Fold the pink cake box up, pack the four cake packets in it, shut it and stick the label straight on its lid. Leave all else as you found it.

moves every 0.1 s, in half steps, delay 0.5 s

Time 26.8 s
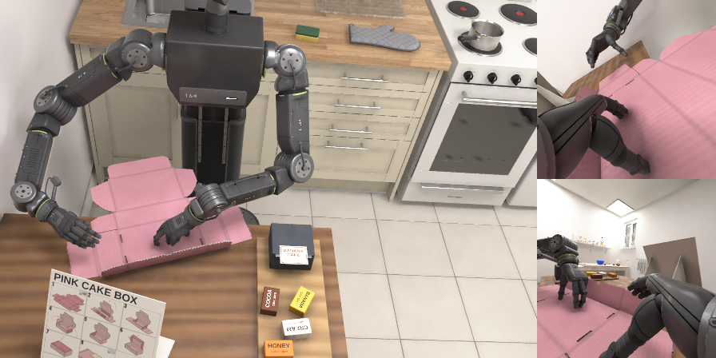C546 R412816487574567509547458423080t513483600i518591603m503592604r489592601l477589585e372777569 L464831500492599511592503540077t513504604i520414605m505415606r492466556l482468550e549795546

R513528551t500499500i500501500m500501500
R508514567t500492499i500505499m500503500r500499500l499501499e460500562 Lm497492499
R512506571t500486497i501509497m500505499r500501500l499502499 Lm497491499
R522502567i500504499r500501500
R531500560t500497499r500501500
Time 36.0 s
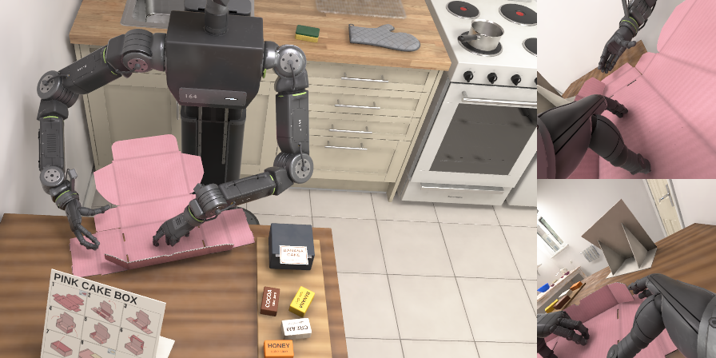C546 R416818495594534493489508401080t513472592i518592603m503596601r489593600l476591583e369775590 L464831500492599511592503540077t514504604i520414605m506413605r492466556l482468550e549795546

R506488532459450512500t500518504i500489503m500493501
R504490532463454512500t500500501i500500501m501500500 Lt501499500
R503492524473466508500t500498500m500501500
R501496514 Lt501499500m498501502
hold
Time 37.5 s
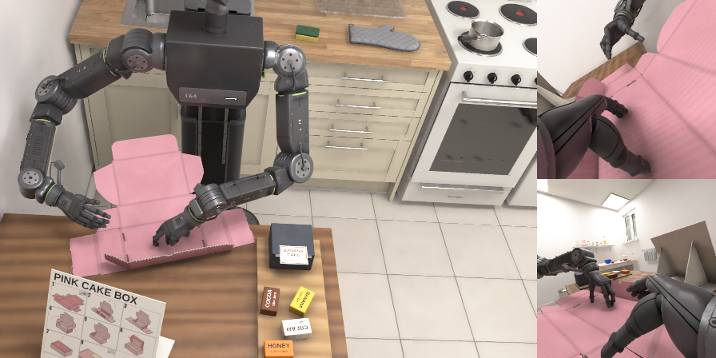C546 R414814506579557525548469418080t513490603i518589604m503589605r489590602l476588585e370777583 L464831500492599511592503539078t513504604i520414605m505413605r492466556l482468550e549795546

R548542509
R552524543e489508543
R555510557
R555504551 Lm497503502
R554500539
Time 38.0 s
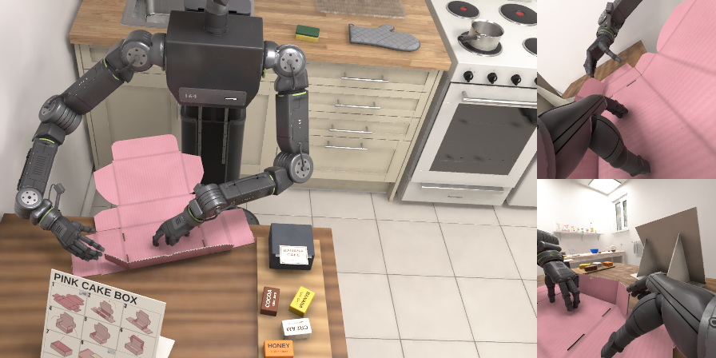C546 R415821483573566518544475413080t513490603i518589604m503589605r489590602l476588585e377781565 L464832500492599511592503539078t513505604i520414605m505414605r492466556l482468550e549795546

R541500524
R518500509
R476496493
R439488476498498498500 Lm498503501
R414470471490494491500
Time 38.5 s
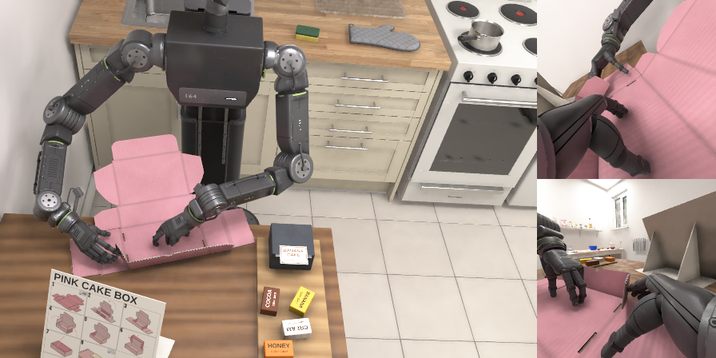C546 R425826488572568516543476413080t513490603i517590604m503589605r489590602l476588585e377784571 L464831500492599511592503539078t513504604i520414605m505414605r492466556l482468550e549795546

R407456481485490483500
R428454526483488481500
R457460578485488481500e470482560 Lt501499500
R481468617489490485500 Lm497503502
R494476630493490488500
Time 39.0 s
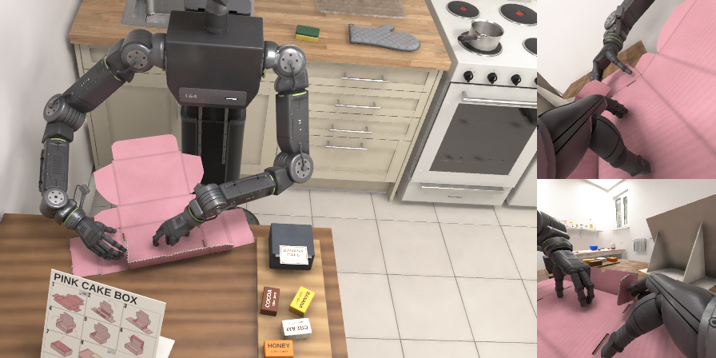C546 R426826490572567517543476413080t513490603i518589604m503589605r489590602l476588585e377784572 L464831500492599511592503539078t513504604i520414605m505414605r492466556l482468550e549795546

R508494607497492490500
R520516577498494492500 Lm498504502
R531534548 Lt502499500
R538540530
R543538519
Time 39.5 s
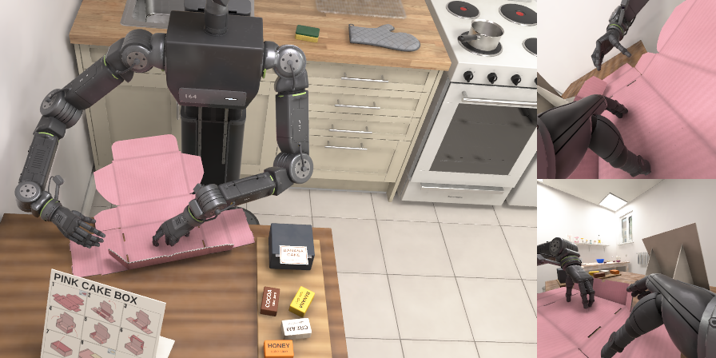C546 R413818494578561515545464418080t513490603i518589604m503589605r489590602l476588585e374781577 L464832500492599511592503539078t514505604i520414605m506414605r492466556l482468550e549795546

R547532513
R544518501510500503500
R541502490520500503500e493492482
R527488478534502504500
R518478467544506503500
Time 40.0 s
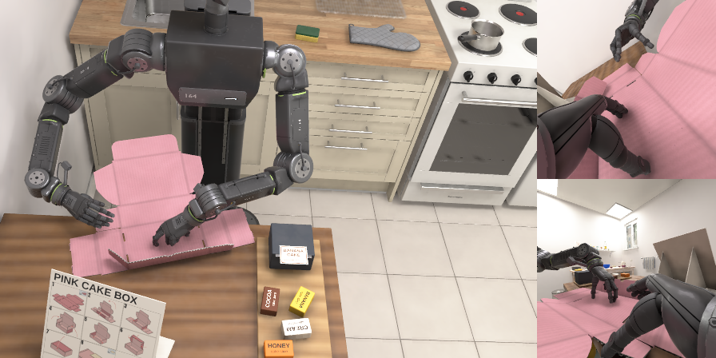C546 R416820512580557516545459421080t513490603i518589604m503589605r489590602l476588585e373781590 L464831500492599511592503539078t514504604i520414605m505414605r492466556l482468550e549795546

R508476460548516499500 Lm498505501
R504480458548524495500
R498484462543534488500t500504502 Lt501498500
R494488466535542484500t500505502 Lm498504502
R494490468527548480500
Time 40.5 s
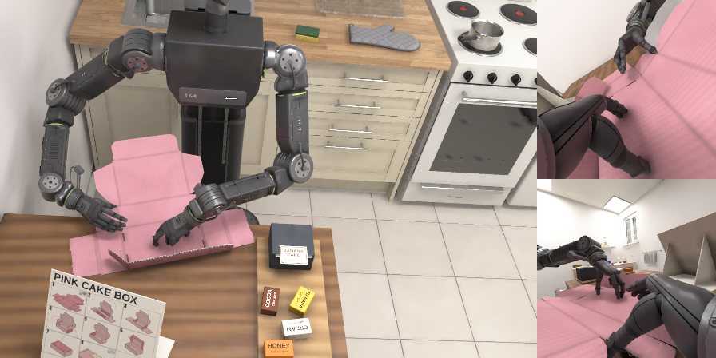C546 R425824512580556522546466418080t513488602i518589604m503589605r489590602l476588585e374782589 L464831500492599511592503539078t514504604i520414605m505414605r492466556l482468550e549795546

R496492468519548477500t501505501
R504496474515540479500 Lm498505502
R513500483511528481500t502506502
R523504491509516486500t503505502e510514509
R528510496507508490500e510512501
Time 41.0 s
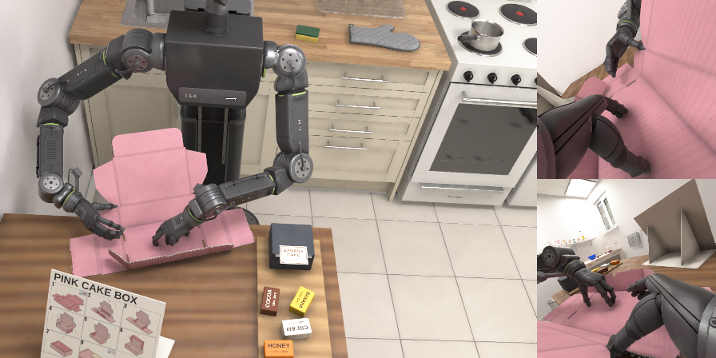C546 R425819505586544524530493405080t512487602i518589604m503589605r489590602l476588585e371778584 L464832500492599511592503539078t514504604i520414605m505414605r492466556l482468550e549795546

R526518500508504492500e508510494 Lm499505502
R520524501510502495500t503505502
R512520501
Rt501505502 Lt500499501
R504506498502500500500
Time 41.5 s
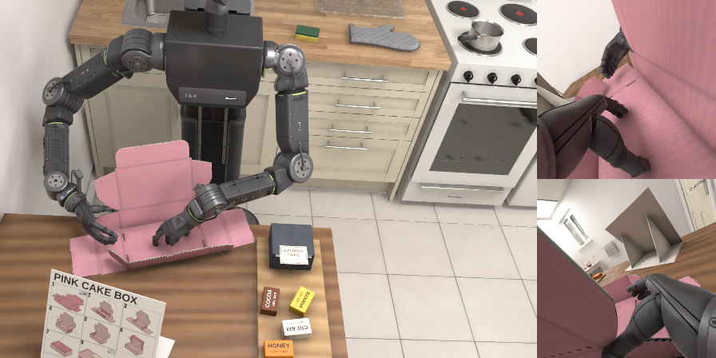C546 R425818500595531506506501400080t511488602i518589604m503589605r489590602l476588585e373781589 L464831500492599511592503539077t514504603i520414605m505414605r492466556l482468550e549795546

Rt498505501
R504504500t497505501 Lt500499500
Rt496505501 Lm499505502
hold
Rt495504501
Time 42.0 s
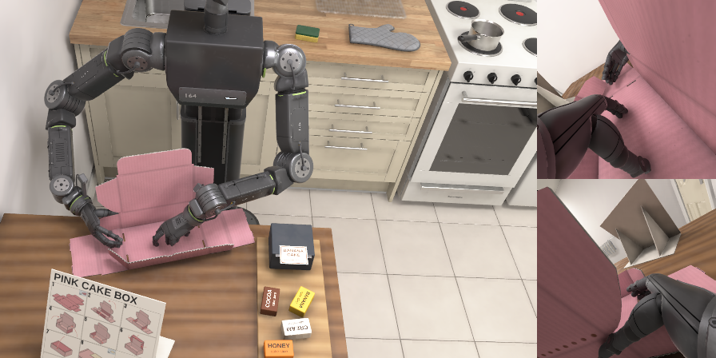C546 R429821499596526506504507400080t515489603i518589604m503589605r489590602l476588585e374782588 L464831500492599511592503539077t514504603i520414605m505414605r492466556l482468550e549795546

hold
Rt495501500
Rt495499499
Rt495498499
Rt495498499
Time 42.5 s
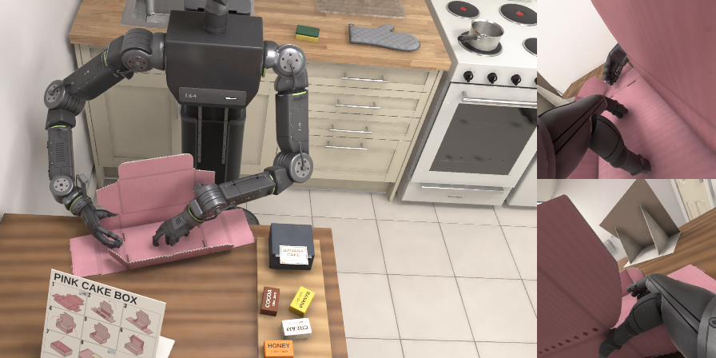C546 R429821499596526506504508400080t516491603i518589604m503589605r489590602l476588585e374782587 L464831500492599511592503540077t514504604i520414605m505414605r492466556l482468550e549795546

Rt495498499 Lm499505501
Rt496499499 Lt499500500
Rt497500499
R502504500500504500500t498498497i500503498m500504498r500503498l500503498
R496502500498518500500t499496496i500505497m500505497r500504497l500504497 Lt499499500
R490502499498534500500t499499497i500504498m500504498
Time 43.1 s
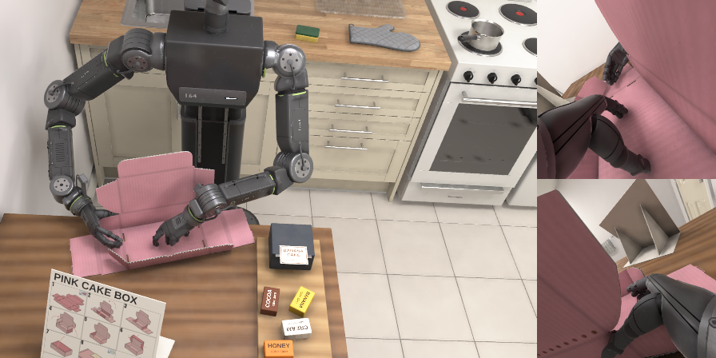C546 R429821499596526506504508400080t511487602i518589604m503589605r489590602l476588585e374782587 L464831500492599511592503540077t514504604i520414605m505414605r492466556l482468550e549795546

R484500501498546500500t503501499i500504498 Lm499505502
R482500503498548500500t501504501i500504498r500501500
R486502499500538500500t500498497i500511494m500506497r500506497l500505496
R492502494500526500500t499492492i500514491m500511492r501509494l500509493
R499504486500514498500t502484489i500517488m500514489r501512492l499510491
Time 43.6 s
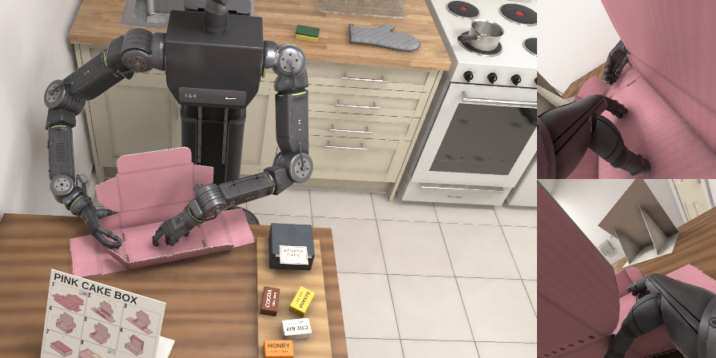C546 R429822499596526505503508400080t509482599i518589604m503591604r489592601l476590585e374782588 L464831500492599511592503540077t514504604i520414605m505414605r492466556l482468550e549795546

R501504482t502485488i500513490m500511492
R503504480t503490490i500509492m500507495r500508493l499504496
R507502480t504493492i500504496l499504495
R507502480500498498500t504493493
R511502481498492498500i500500499 Lm499506502
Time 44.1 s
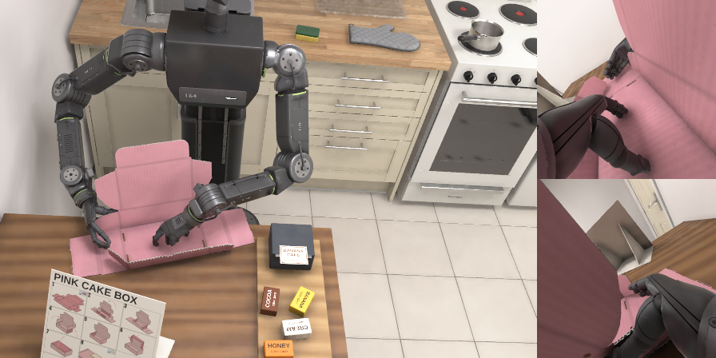C546 R425822498594526477474507404080t508480596i517596601m503599600r489599597l476597579e376784599 L464831500492599511592503540077t514503604i520414605m505414605r492466556l482468550e549795546

R517502485498478496500t504494494
R523500487498466496500
R527500490498458496500e496500438
R529500492498456496500t502494494
R528500494500456498500 Lt499499500
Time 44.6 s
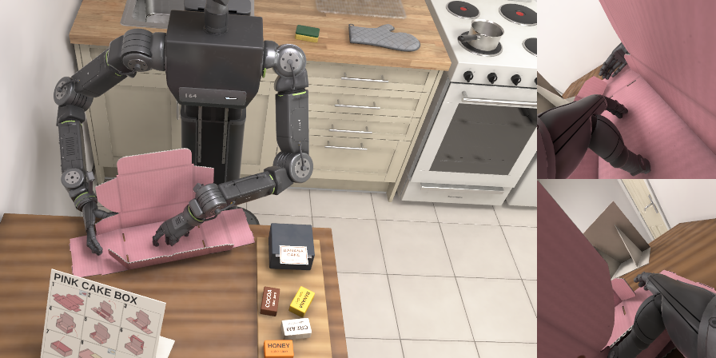C546 R425822495593525474472507404080t512469588i518610590m503610591r490610588l474605570e378786596 L464831500492599511592503540077t514504604i520414605m505414605r492466556l482468550e549795546

R528500498500458500500
R526502500504460502500t501494495 Lm501505502
R526506502506466502500 Lt499499500
R522516503514474503500t500494495 Lm502504502
R516522503518484505500t499494495 Lm502502502
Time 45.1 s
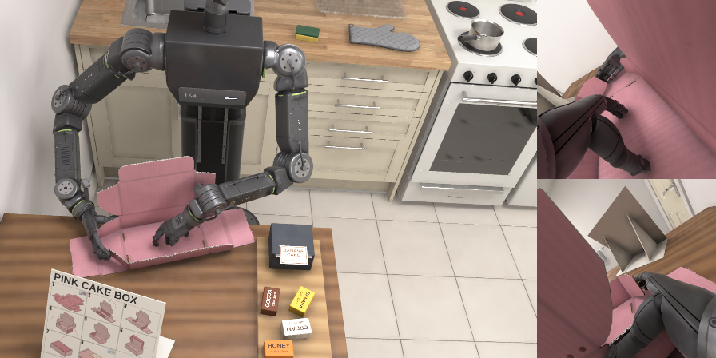C546 R429823493598521494493506400080t514468588i518610589m503611591r490611587l474606569e378787587 L464831500492599511592503540077t514504604i520414605m504415605r492466556l482468550e549795546

R514520503516492505500t497494496 Lm503502502
Rt495495496i500499501 Lm503501502
Rt494495496 Lt500501500
Lt499500500m504501501
Rt495495495l498500500 Lt499500500
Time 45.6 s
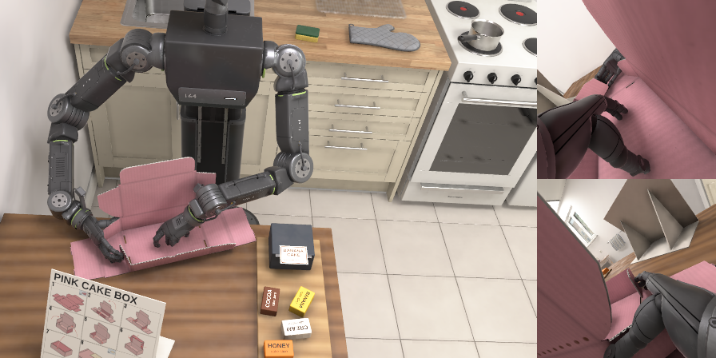C546 R433823494596520520518509402080t517468588i518611589m503611591r490611587l474606569e379786576 L464831500492599511591503540075t513503604i520414605m503417605r492466556l482468550e549795546

Lt500499500m505500501
Rt497495495 Lm505500501
Ri500499501 Lt501500500m505500501
Rt498496495 Lm505500502
Rl497500499
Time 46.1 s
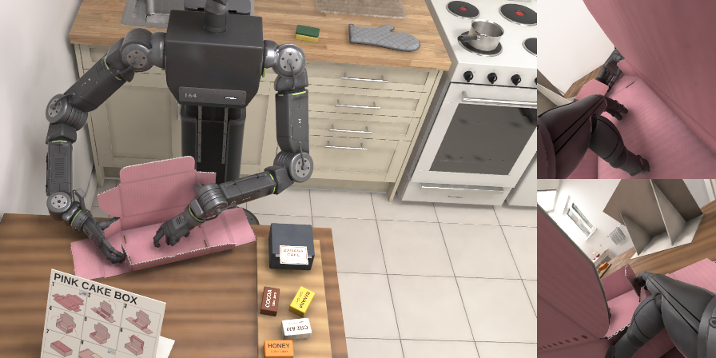C546 R433824494595523523520512403080t512468589i518610589m503611591r490611587l475605569e378785575 L464831500492599510591504541075t513503604i520414605m503416605r492466556l482468550e549795546

Rt498496495
Rt498496495
Lm503500501
Rt498496496 Lm502500501
Rt498496496i500499500l497500499
Lt501500500m501500501
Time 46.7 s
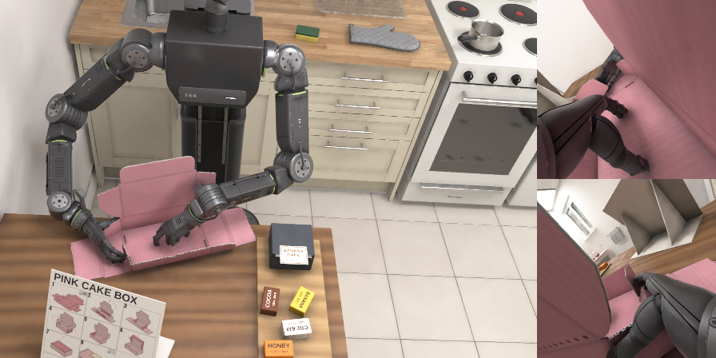C546 R433824494595523523520513403080t513468588i518610590m503611591r490611587l475605569e378785575 L464831500492599511591503540076t513503604i520414605m506415605r492466556l482468550e549795546

hold
Rl496500499
Rt497496497l496500499 Lm501500501
Rl496501498 Lt502500500m500500501
Rl496501498
Rt496496497l496501498
hold
Rt496496497l495501498 Lt503500500
Rl495501497
Rl495501497
Rl495502496 Lm500500502
Lt502500500
R512514501l494502495 Lm500500502
Rt501497496l494503495 Lt500501500
Rl494503494 Lt498502501
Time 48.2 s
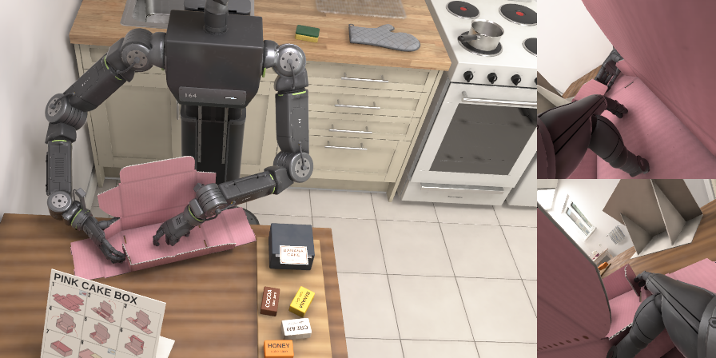C546 R433824494595523523520513403080t511468589i518610589m503611591r490611587l475605570e378785575 L464831500492599511592503540076t513503604i520414605m506414605r492466556l482468550e549795546

Rl494503494 Lt498503501
R512516501510498497500t498497497i501500501l494503493 Lt498503500
Rt498497497 Lt498503499m500500501
R510512499506498496500l494503493 Lt498502499
R508506498500500494500l494503493 Lt498501499
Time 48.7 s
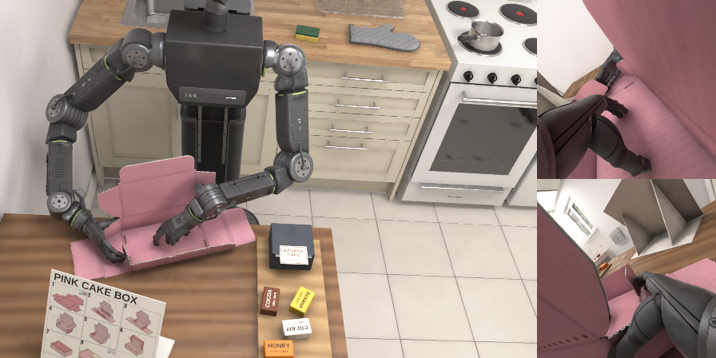C546 R433824494595523523520512403080t511468589i518610589m503611591r490611587l475606569e378786575 L464831500492599511592503540077t515504604i520414605m505414605r492466556l482468550e549795546

R506502498498500494500t498497498i500499501l494503493
R506500500498496494500l495503493 Lt499499499
R508500502498492496500l496502495 Lt500498500
R508500504500490496500t498497498l497501496 Lt501499501
R510502507502490498500t497498497l497500497 Lm500499501
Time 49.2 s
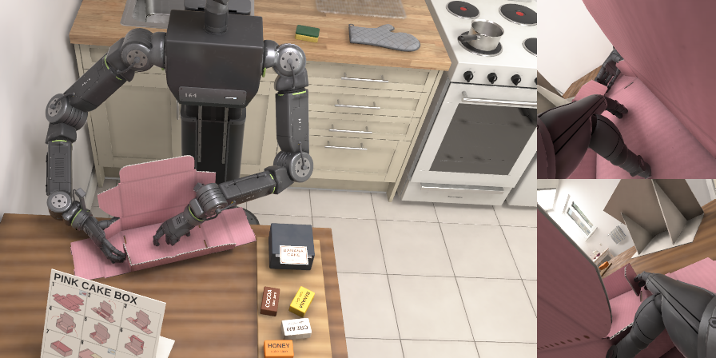C546 R433824495594523524521513403080t514468588i518611590m503611591r490611587l474606568e378785574 L464831500492599511592503540080t512507604i520414605m505414605r492466556l482468550e549795546

R508504506506492500500i500498500l498500498
R508508508510494503500t499498497l499500498 Lt501500500
R506514506516496503500t500498497l499500499 Lt501500500m499499501
R506516506516498503500t501497498l498499500 Lt501500500
Rt501498498l497499500 Lt501499500
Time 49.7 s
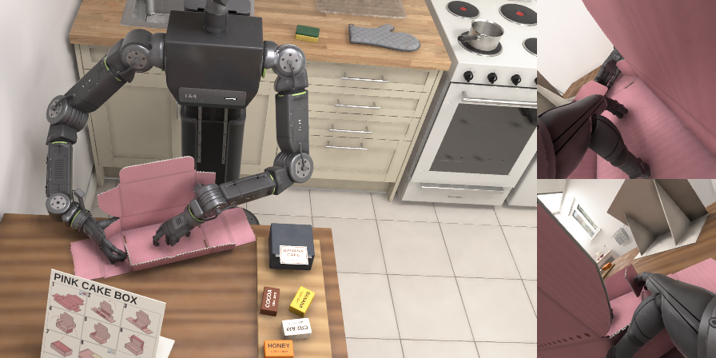C546 R433823495594521526524510403080t511468589i518611590m503611591r490611587l471609564e379786575 L464832500492599511592503540079t512507604i520414605m506415605r492466556l482468550e549796546

Rl497498501
Rt500498498i500500501l497498502 Lm499499502
R504514506512498499500l496498502 Lt502499500
Ri500501500l496498502 Lm498499502
Rl496497502 Lt502497500
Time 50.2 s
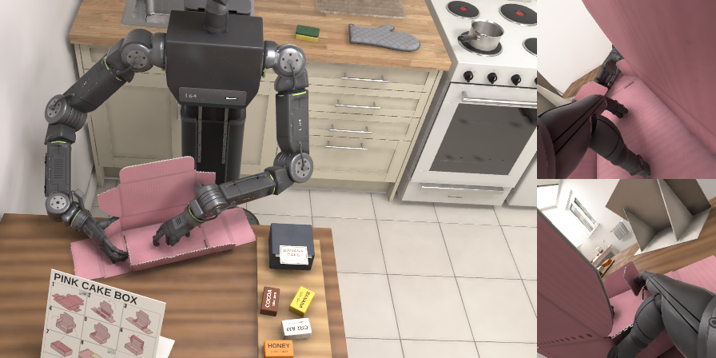C546 R433823495593522529526515405080t511468589i518609590m503611591r490611587l473609564e378785573 L464832500492599511592503540079t512506604i520414605m506414605r492466556l482468550e549795546

Rl496497503
Rl496497502
Rt500498498l496496505 Lm499500501
Rl496496506 L502514500t500496502i500503500
Rt501498498l495496507 L516490501502500496500t499491501i500508500m500506500
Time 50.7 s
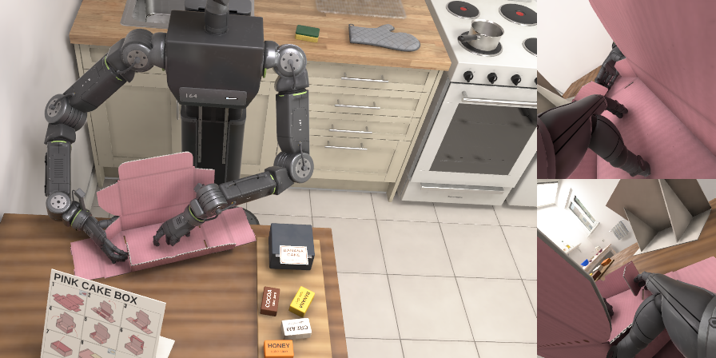C546 R433824495593524528525515404080t512469589i518610590m503611591r490611587l474608565e378785573 L464831500492599511592503540079t513506604i520414605m506414605r492466556l482468550e549795546

Rt501498498l495495508 L532458500500500496500t499493501i500512500m500511500
Rt500498498 L548426499496502498500t499496500i500505500
Rl494495507 L556404499494502500500t500498499i500505500m500504500e564462476
Rt500498498i500499500 L570410496492502500500t500498499m500504500e577456478
L587422489490502501500t500497500e587456489
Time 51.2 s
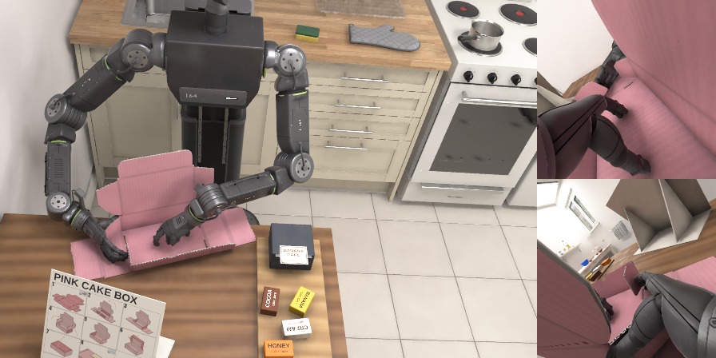C546 R433824496593524528525515404080t512468589i518610590m503611591r490611587l473608564e377785573 L464831500492599511592503540076t514504605i520416605m505414605r492466556l482468550e549795546

Rl493494507 L609442480486502501500t500489500i500507500m500508499r500500499l500500499
Ri500499501l493494507 L628458473482500501500t500499500i500501500m500501500r499500500l501500500
Rt499499498 L640472464482500501500i500499500
Rt498499498l492494508 L645486456
L645494450
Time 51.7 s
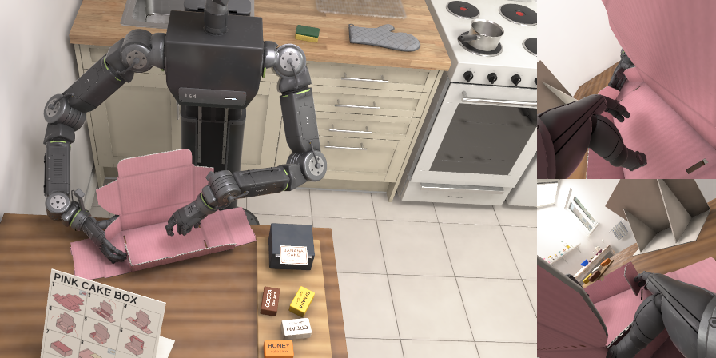C546 R433824495593524528525515404080t513469588i518610589m503611591r490611587l474607566e377784573 L473819500493599508592503539059t513496604i520426605m505424606r492466556l482468550e559791544

Rt499499499l492493508 L643498450
Rl492493508 L608498462
L565498478
Rl492493508
Ri500500501
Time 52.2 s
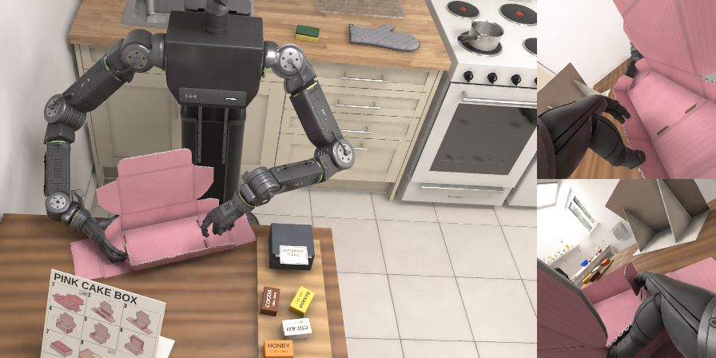C546 R433824495593524528525515404080t512469588i518610590m503611591r490611587l474607567e377784574 L500810492492600497592509538054t513494604i520427605m505427605r491466556l482468550e578784548

Rl492492509
Rt499499499
Rl491492509 L502512500
Ri500499500 L504536496
Rt500499499l491491509 L504560494
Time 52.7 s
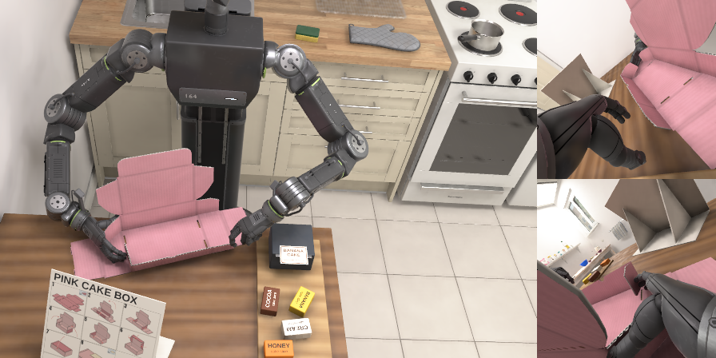C546 R432824495593524528525515404080t511469589i518610590m503611591r490611587l475607568e377784574 L517810486492600497592509538054t513494604i520427605m505427605r491466556l482468550e588778552

L504574494
Rt500499499l491491509 L500568508
Rl490493507 L492548532
R509512511 L483526555
Ri500500499 L476510571
L466502574
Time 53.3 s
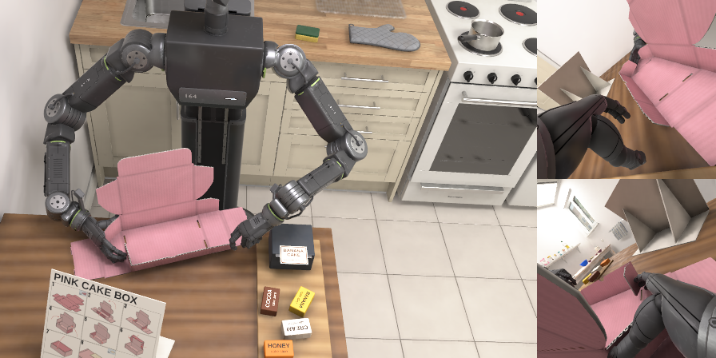C546 R432824495593524528525515404080t510469589i518610590m503611591r490611587l475606568e377784574 L517814485492600497592509538054t513494604i520427605m505427605r491466556l482468550e587779552

Rt501499500 L456500572
Rt500500499 L442502561500500500500
Rt500500499i500500501 L431502544
Rl490492507 L423500522i501499500
Rt501500500l490492508 L420500499
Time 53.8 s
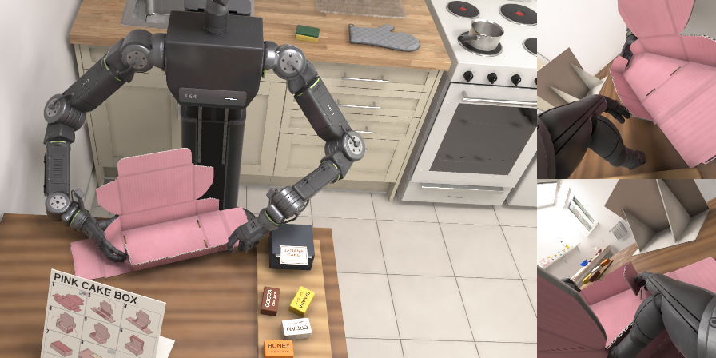C546 R432824495593523528525515404080t511469589i518610590m503611591r490611587l476604570e377784574 L515823490492600497592508538054t513494604i520427605m505427605r491466556l482468550e587783557

Ri501499501 L421498479
L428498462
Rt501499500l489492507 L441498448
L459498440
Rt501499500 L477500447m500498499
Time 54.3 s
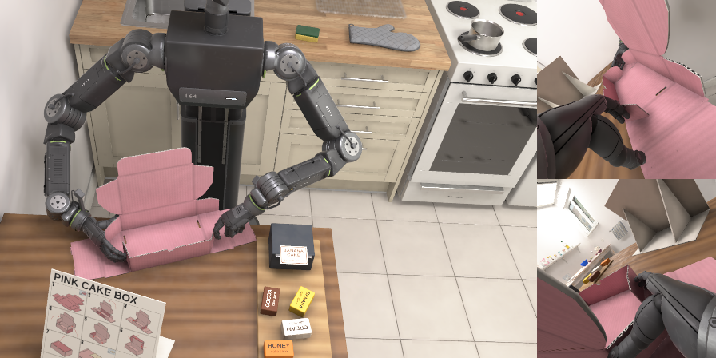C546 R433824495593524528525515404080t511469588i517611589m503611591r490611587l476604570e377784573 L503823503492600497592508538054t513494604i520427605m505427605r491466556l482468550e584787560

Rt501500500 L490500463
Rt501500500i499499501 L499492488m500498500
Rt501500500 L507474516
Rt499500500i499498501 L512454533
L520436531
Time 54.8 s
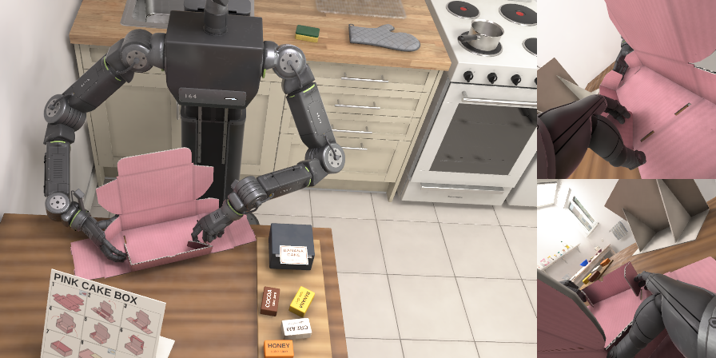C546 R432824495593523528525515404080t511468589i518611589m503611591r490611587l476603572e377784573 L490823496492600497592508538054t513494604i520427605m505428605r491466556l482468550e572790551

Rt498500500 L530436508500498502500
L538458470500498504500
L546484437498496506500m500501500
L549504417498496506500
Ri500500501 L547516415498496506500
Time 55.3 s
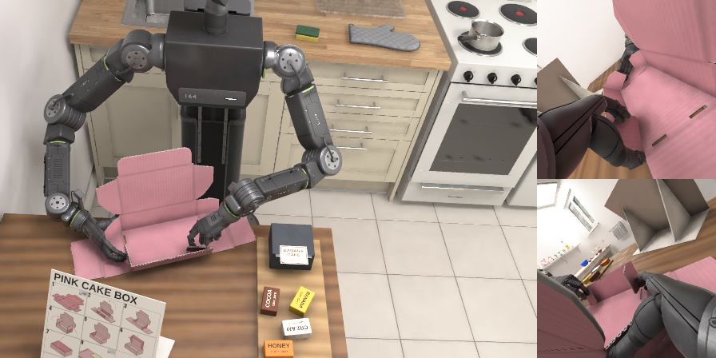C546 R432824495593523528525515404080t511468589i518610590m503611591r490611587l476602572e377784573 L489820493492600497592508538055t513494604i520427605m506426605r491466556l482468550e571789549

L538534430498496506500
Ri501500501 L527548453
L511550485
L499544512
L490526535
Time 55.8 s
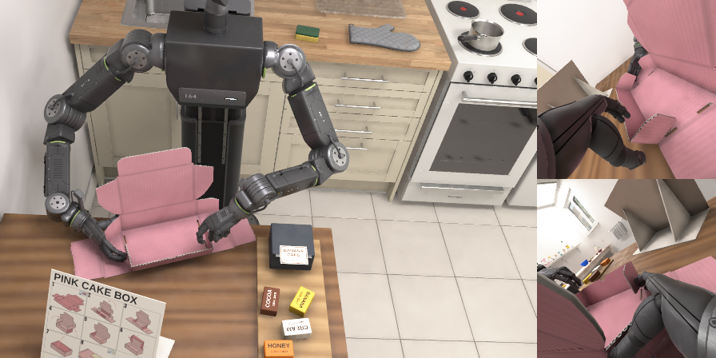C546 R432824495593523528525516404080t510469589i517609590m503611591r490611587l476602572e377784573 L495813487490599496591511539055t513494604i520427605m505426605r491466556l482468550e575785547

Ri500500499 L485512549
L483502555
L483498551
L488500535
Rt500501500 L495498516500500500500
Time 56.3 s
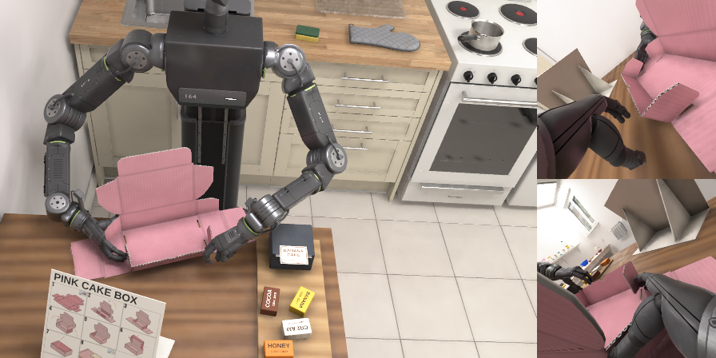C546 R432824495593523528525516404080t510469589i518610591m503611591r490611587l477602572e377784573 L500821479487599495590514541055t513494604i520427605m505427605r491466556l482468550e573786546

L504498496
L511488483
Rt501500500 L521472477i500501500
Rt502500500 L533454484
Ri500499501l488493506 L548436503
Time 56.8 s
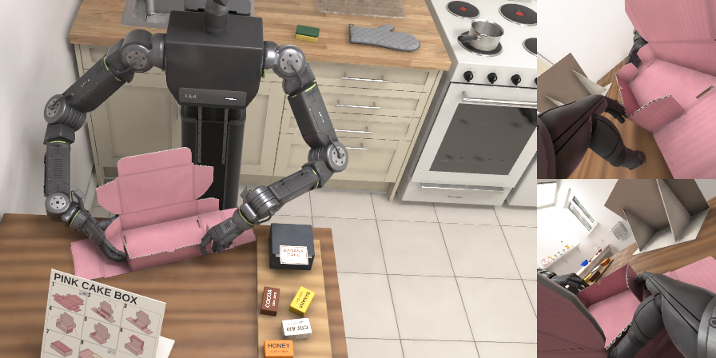C546 R432824495593523528525516404080t510469589i518610589m503611591r490611587l476602572e377784573 L497822487488599494590514541055t513494604i520427605m505427605r491466556l482468550e575789551

Rt502500500 L551436517
L539454520
Rt502500500i500498501l488493507
L508492504i500499500
Rt502499500
